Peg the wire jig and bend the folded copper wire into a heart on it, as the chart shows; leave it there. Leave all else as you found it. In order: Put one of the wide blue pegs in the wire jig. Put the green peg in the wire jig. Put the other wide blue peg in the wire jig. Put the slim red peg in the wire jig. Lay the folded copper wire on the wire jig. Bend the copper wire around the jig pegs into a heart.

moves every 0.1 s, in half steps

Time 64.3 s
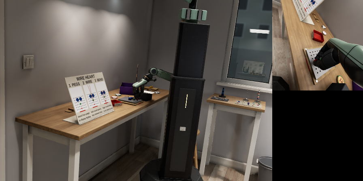C512 R514633815500600500404500471000t520545649i522568650m508554576r487551567e626589841

R500510500
R500508500
R500508500
hold
hold
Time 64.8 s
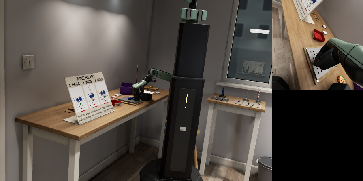C512 R514635815500600500404500471000t520545649i522568650m508554576r487551567e626589841

R500500500
hold
hold
hold
Rt503511496i502489496
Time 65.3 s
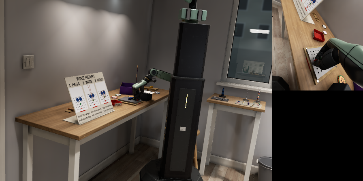C512 R514635815500600500404500471000t520545649i522568650m508554576r487551567e626589841

Rt501504499i501496499
Rt500499500i500501500
hold
Rt500499500i500501500
Ri500501500
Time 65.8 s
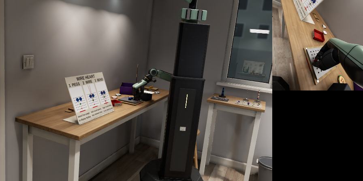C512 R514635815500600500404500471000t519543649i522569650m508554576r487551567e626589841

Rt500497500i499503500
Rt500496500i499504500
hold
Rm500498504r500498505
R500498500m500499504r500499506
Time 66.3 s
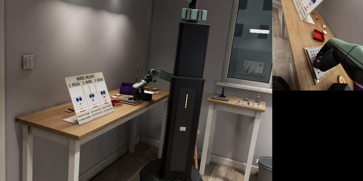C512 R514635815500600500404500471006t519539649i521573650m508554576r487551568e626589841

R500486500t500501500m500499509r500499506
R500470500m500500505r500499507
R500452500501494502500m500497506r500499506
R500440500500486500500m500499504r500499505
R500430500500478500500m500501505
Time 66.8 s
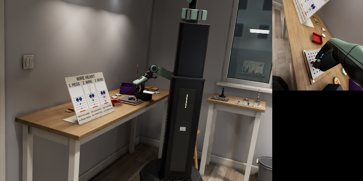C512 R514627815500600500405500468004t519539649i521574650m508551585r487549578e624589840

R500422500500474500500
R500420500499474498500m500501502
R498426501501474497500
R498442501501480497500
R500460500499486498500
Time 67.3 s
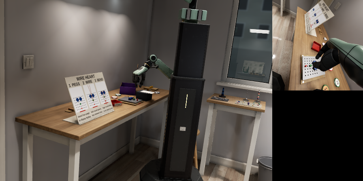C512 R514605816499600500416500446004t519539649i521574650m508552589r487549579e612591838

R500480500
R500494500
hold
hold
hold
Rt500494501i499507501
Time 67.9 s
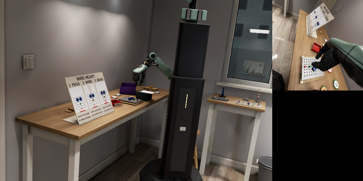C512 R514603815500600500417500444005t519539649i521574650m508552589r487549579e609591838

Rt499479503i498524503
Rt500461502i499538501
Rt501459499i499542497
Rt501467496i501529495
Rt500482496
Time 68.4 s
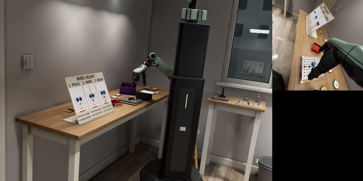C512 R514603815500600500417500444075t520492649i520621650m508552589r487549579e609591838

hold
Rt500497499i500503499
hold
B498500499
B495500498
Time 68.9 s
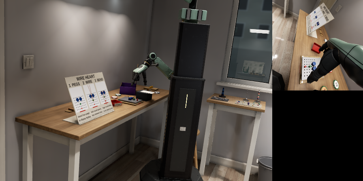C512 R514603815500600500417500444082t520487647i520624649m508552589r487549579e609591838

B492500496
B488500494
B485500493
B482500491
B478500490
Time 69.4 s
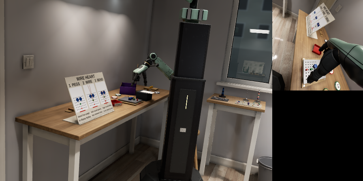C512 R514603809500600500416500446082t520487647i520624649m508552589r487549579e610591831

B475500488
B472500487
B469501485
B466501484
B463501485
